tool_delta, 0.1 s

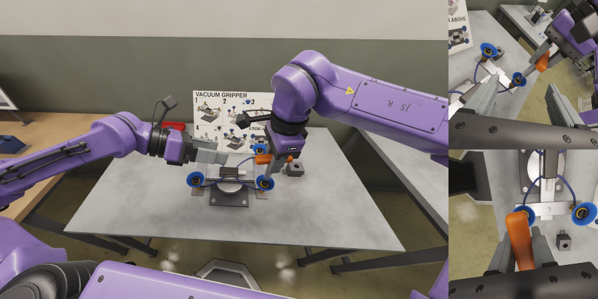R 127 317 240, 1 100 -1, -7 1 100, 28. L -18 285 252, 91 40 13, 32 -44 -84, 74. Base. Head 9 48. Camera 600, 0 74 67, 100 0 0

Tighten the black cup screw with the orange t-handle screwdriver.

R499499507500500492472 L500500500 B500500500
